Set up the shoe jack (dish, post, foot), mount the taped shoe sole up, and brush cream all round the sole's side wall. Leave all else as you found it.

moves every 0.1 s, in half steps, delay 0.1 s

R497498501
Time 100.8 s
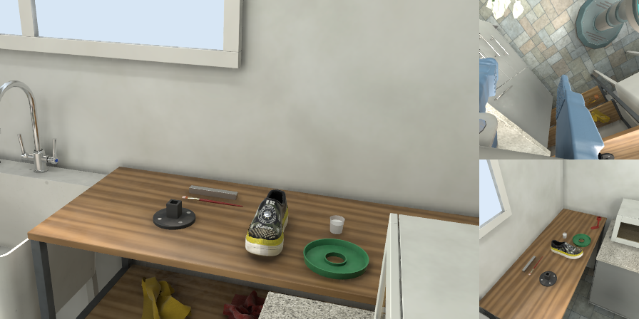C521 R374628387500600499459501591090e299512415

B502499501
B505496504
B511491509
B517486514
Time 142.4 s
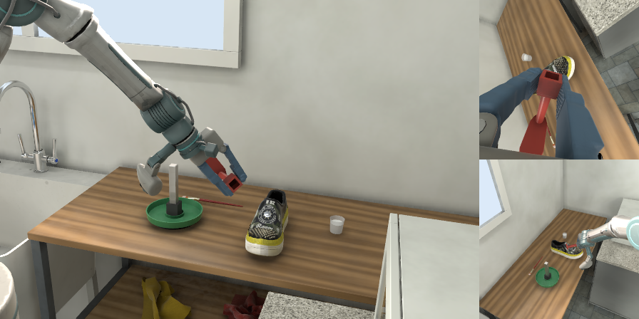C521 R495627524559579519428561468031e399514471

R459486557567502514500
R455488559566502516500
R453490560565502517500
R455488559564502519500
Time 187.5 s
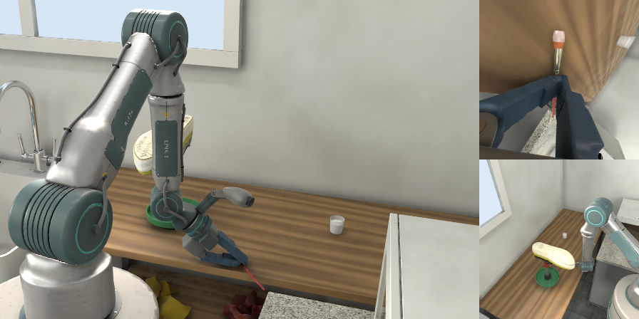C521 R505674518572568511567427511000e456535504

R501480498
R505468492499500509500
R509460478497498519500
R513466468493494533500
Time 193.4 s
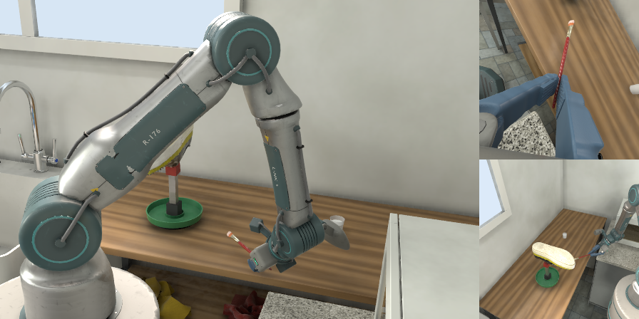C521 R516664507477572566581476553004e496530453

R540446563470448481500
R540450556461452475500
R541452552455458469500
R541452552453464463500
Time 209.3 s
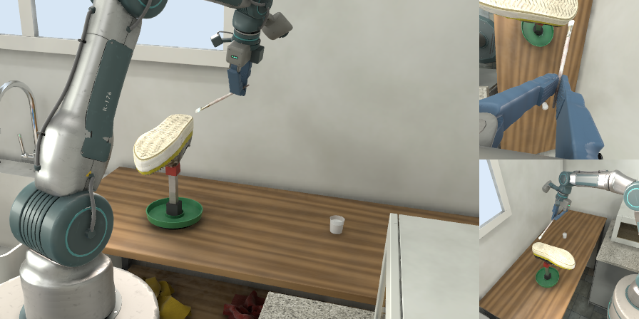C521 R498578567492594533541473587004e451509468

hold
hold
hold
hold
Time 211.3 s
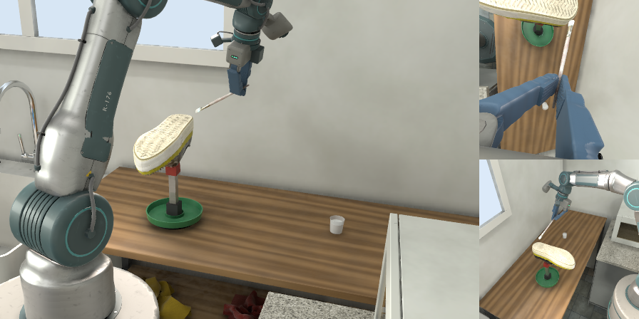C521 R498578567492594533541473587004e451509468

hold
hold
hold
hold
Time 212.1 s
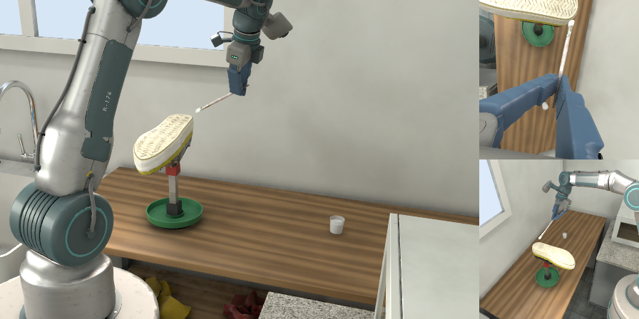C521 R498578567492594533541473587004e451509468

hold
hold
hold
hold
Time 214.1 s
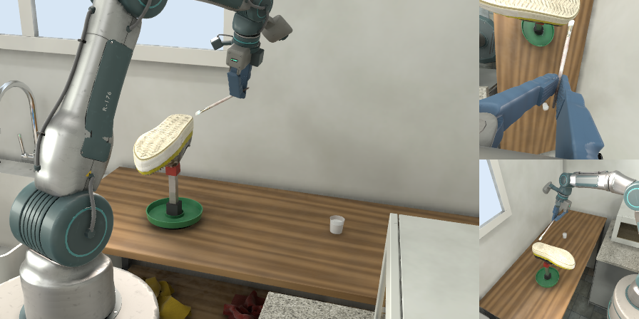C521 R499581567492594533541473587004e451509468

R497538486
R492532486500504500500
R480516483500506500500
R467502474500508500500
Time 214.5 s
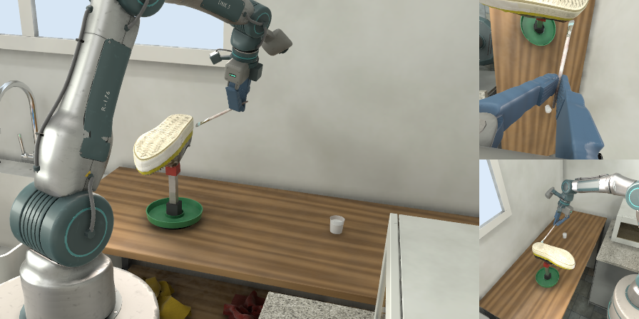C521 R498589565493594534544472586004e450509466

R462496455502516501500
R466498438501524503500
R476500440499518502500
R485500453497510501500
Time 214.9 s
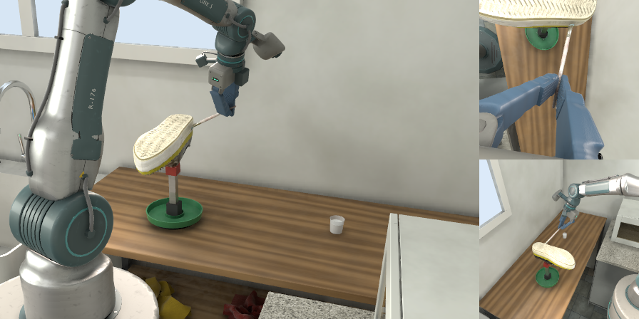C521 R491589554497593536555471579004e443504456

R493494474
R496486488
R498482499
R501482510500498500500
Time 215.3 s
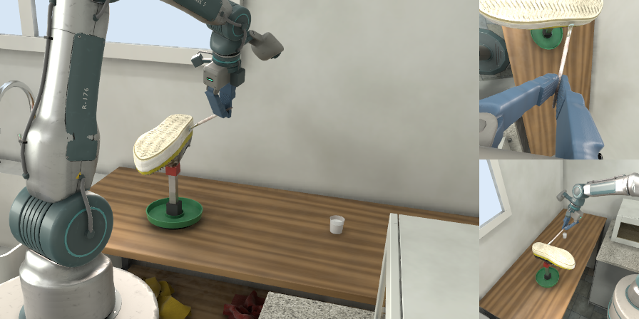C521 R490588550498594535557472577004e440503451

R509488531500492500500
R516492550500486500500
R524494567501476498500
R526490578502466497500
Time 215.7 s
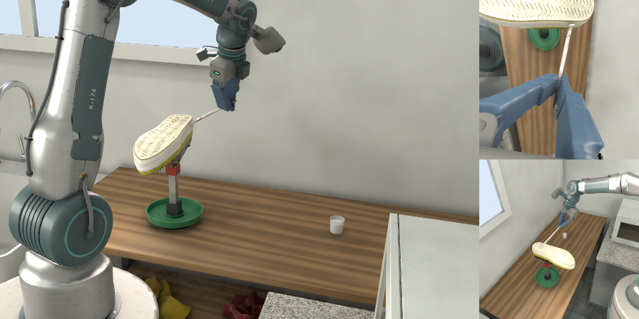C521 R492585558495594534551473582004e443504457

R523490583502458497500
R518490587502454497500
R507490590502450497500
R496490585502448497500
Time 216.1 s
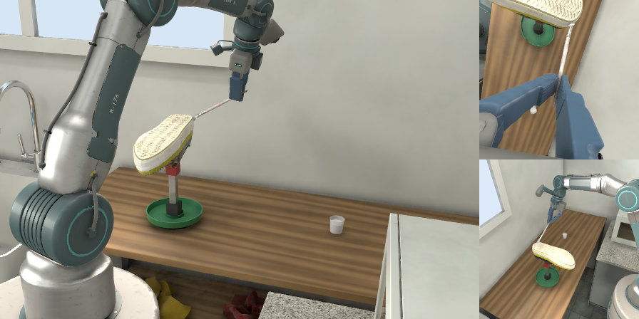C521 R497584577487594531521472594004e454513475

R490496565502458497500
R489502543504472498500
R493508519503486499500
R498514496502500501500
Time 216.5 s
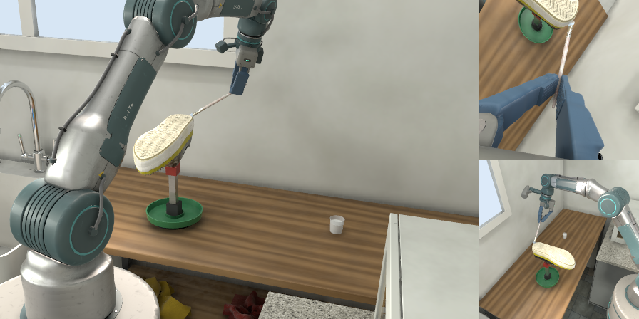C521 R496584590481595527493472596004e460525490

R505512458501526503500
R509506423501548503500
R501502401501556503500
R489504401498554503500
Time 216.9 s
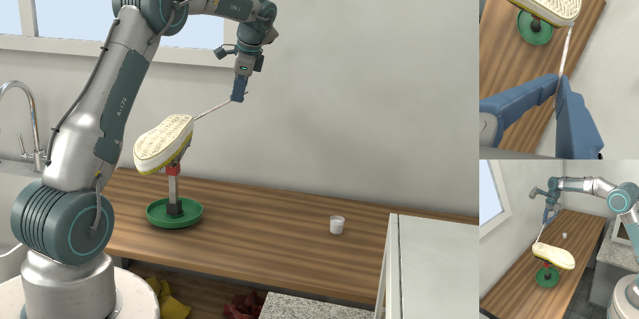C521 R497587580486594532517470594004e457518481

R481508407498548503500
R478508420498540503500
R494506449498522503500
R515502481497506501500
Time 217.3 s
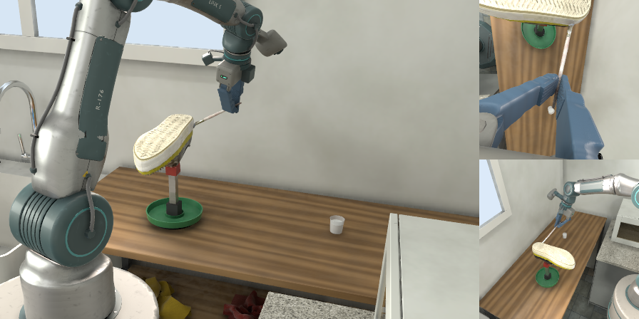C521 R494588561495593536548471583004e447507462

R520490506497498501500
R513472513500496500500
R504460512501494498500
R501456510501492498500
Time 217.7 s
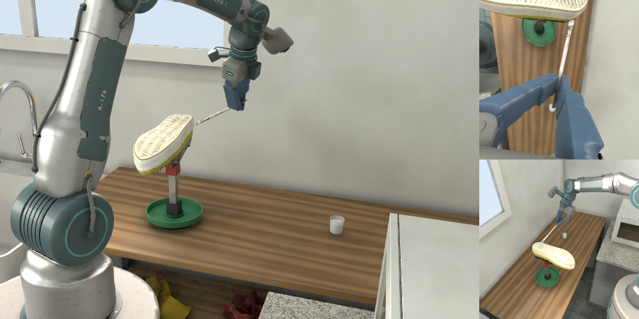C521 R498586562494594535547472584004e448507463

R501466510
R502478508500496500500
hold
hold
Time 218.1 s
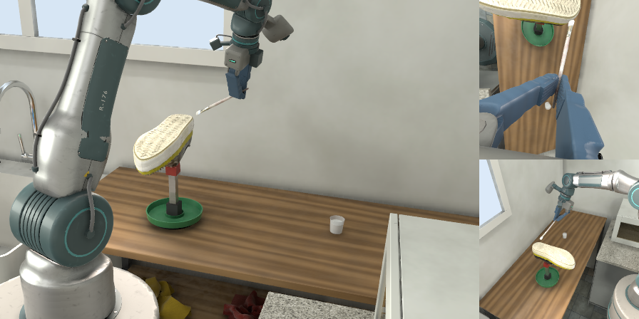C521 R498579564493594534544472585004e449508464

R497496498
hold
hold
hold
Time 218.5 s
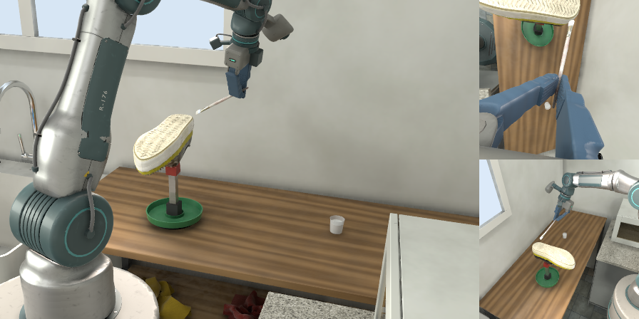C521 R498579564493594535544472585004e449508464

hold
hold
hold
hold
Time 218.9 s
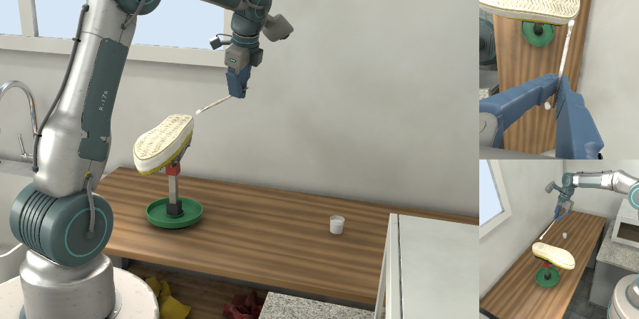C521 R498579565493594535544472585004e449508464

hold
hold
hold
hold
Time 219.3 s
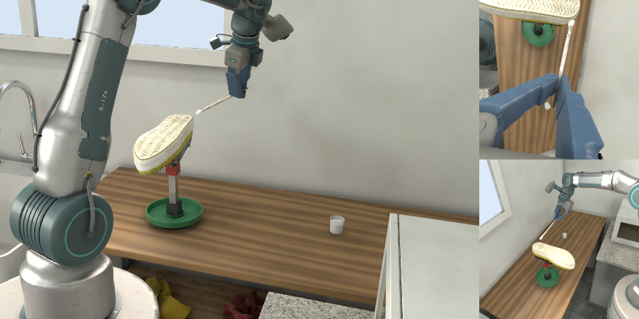C521 R498579565493594535544472585004e449508464

hold
hold
hold
hold
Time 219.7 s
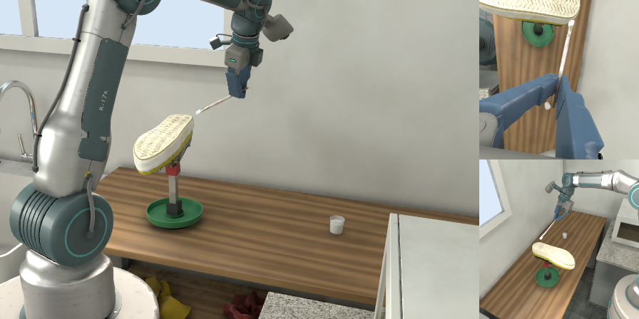C521 R498579565493594535544472585004e449508464

hold
hold
hold
hold
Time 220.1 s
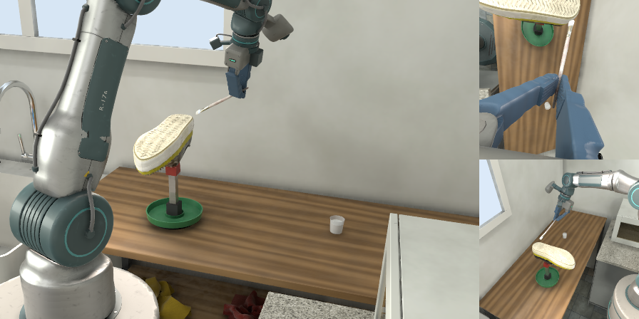C521 R498579565493594535544472585004e449508464

hold
hold
hold
hold
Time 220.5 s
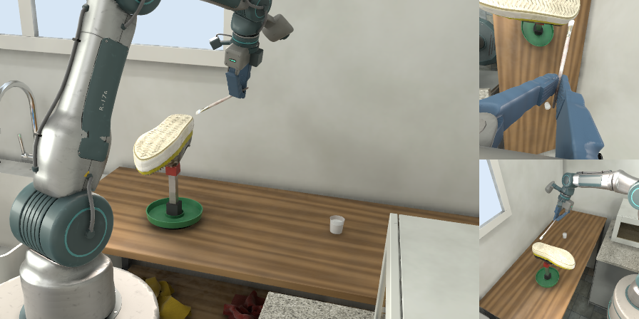C521 R498579565493594535544472585004e449508464

hold
hold
hold
hold
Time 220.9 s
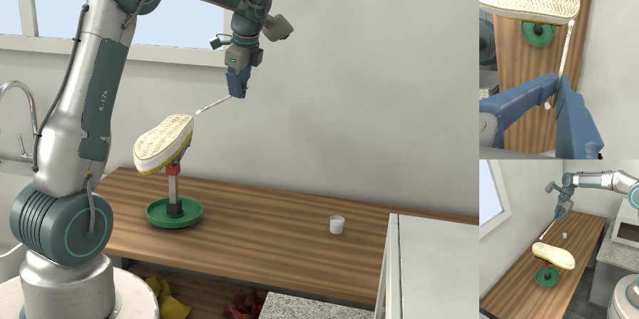C521 R498579565493594535544472585004e449508464

hold
hold
hold
hold
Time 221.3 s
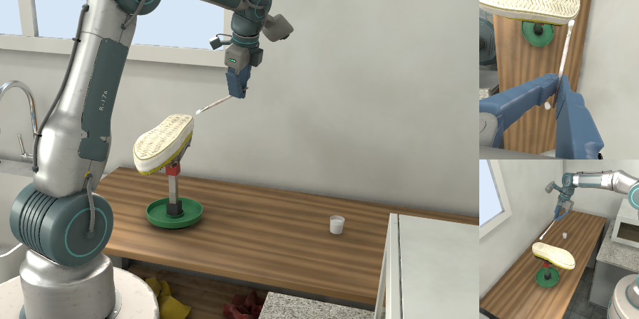C521 R498579565493594535544472585004e449508464

hold
hold
hold
hold
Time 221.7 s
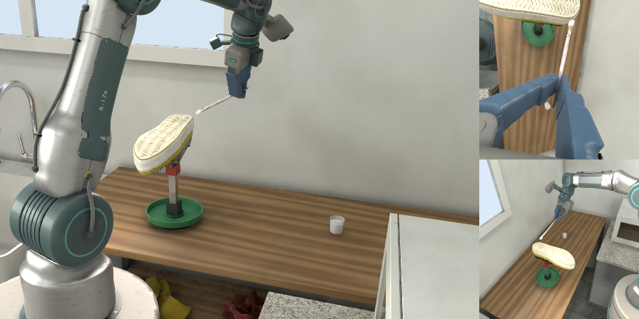C521 R498579565493594535544472585004e449508464

hold
hold
hold
hold
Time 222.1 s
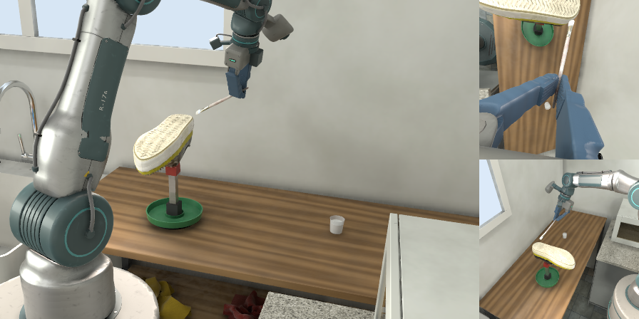C521 R498579565493594535544472585004e449508464

hold
hold
hold
hold
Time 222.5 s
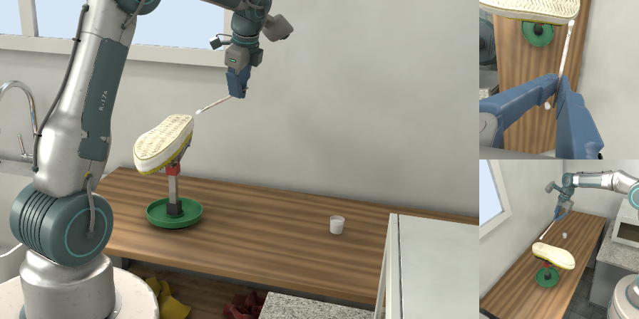C521 R498579565493594535544472585004e449508464

hold
hold
hold
hold
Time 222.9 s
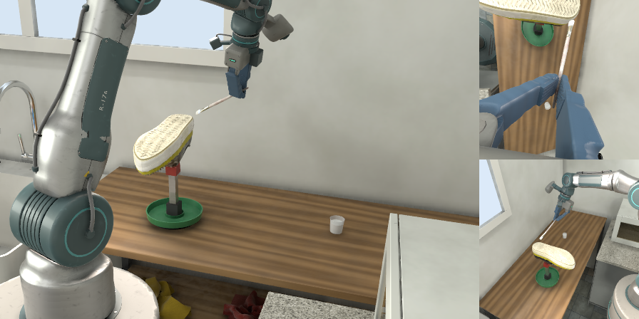C521 R498579565493594535544472585004e449508464

hold
hold
hold
hold
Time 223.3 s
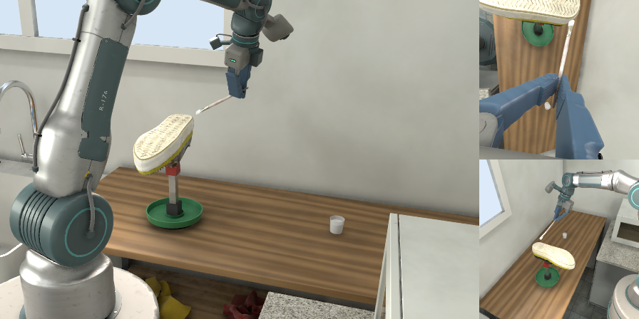C521 R498579565493594535544472585004e449508464

hold
hold
hold
hold
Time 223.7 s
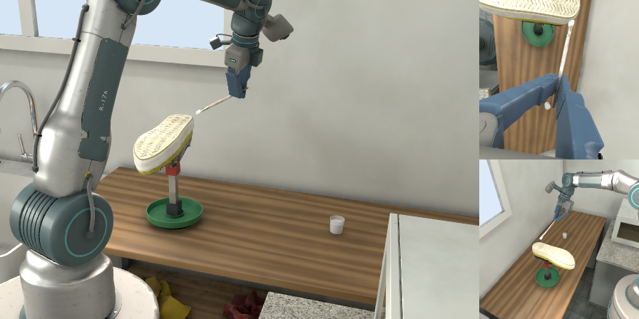C521 R498579565493594535544472585004e449508464

hold
hold
hold
hold
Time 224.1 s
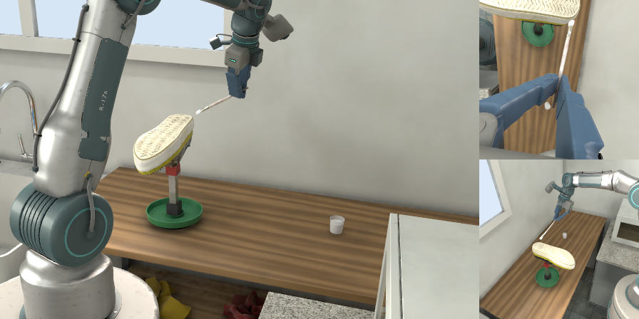C521 R498579565493594535544472585004e449508464

hold
hold
hold
hold
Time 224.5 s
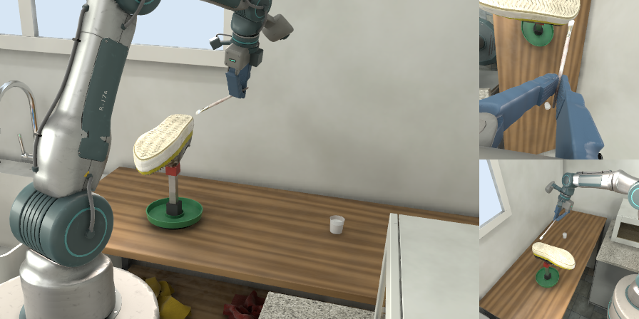C521 R498579565493594535544472585004e449508464

hold
hold
hold
hold
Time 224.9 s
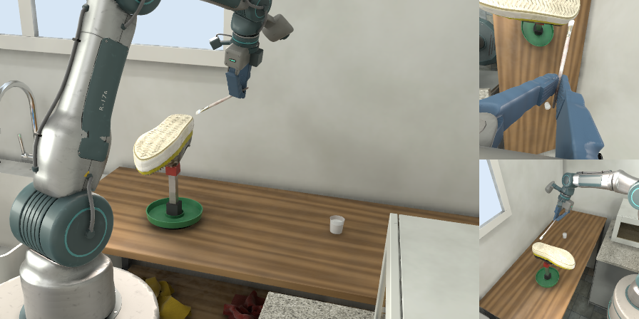C521 R498579565493594535544472585004e449508464

hold
hold
hold
hold
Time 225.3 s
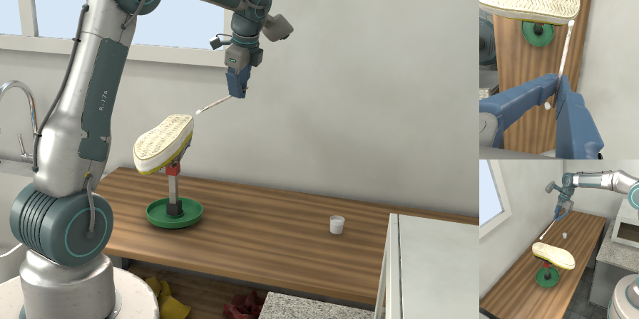C521 R498579565493594535544472585004e449508464

hold
hold
hold
hold
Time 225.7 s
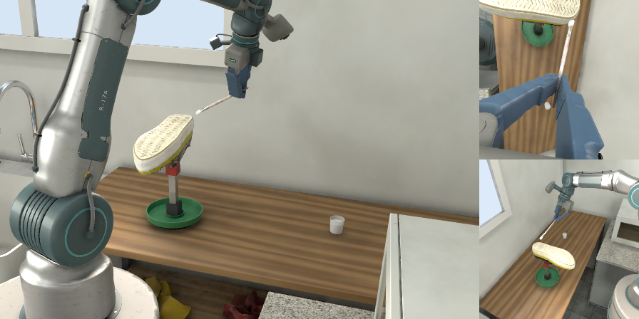C521 R498579565493594535544472585004e449508464

hold
hold
hold
hold
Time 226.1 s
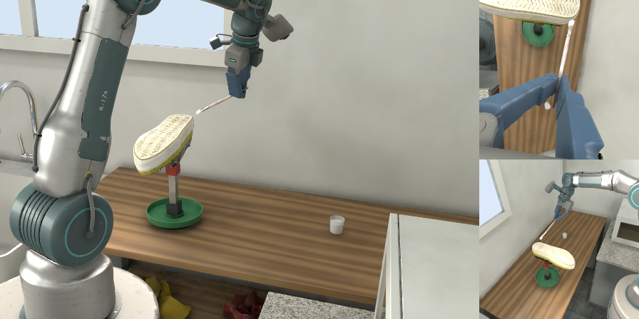C521 R498579565493594535544472585004e449508464

hold
hold
hold
hold
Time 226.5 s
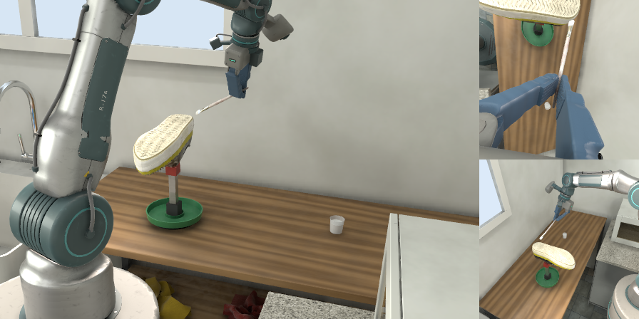C521 R498579565493594535544472585004e449508464

hold
hold
hold
hold
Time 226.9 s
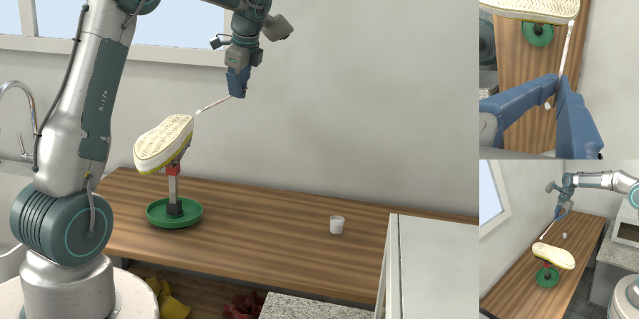C521 R498579565493594535544472585004e449508464

hold
hold
hold
hold
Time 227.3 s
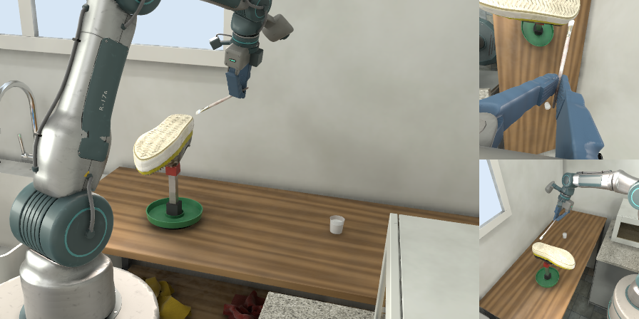C521 R498579565493594535544472585004e449508464

hold
hold
hold
hold
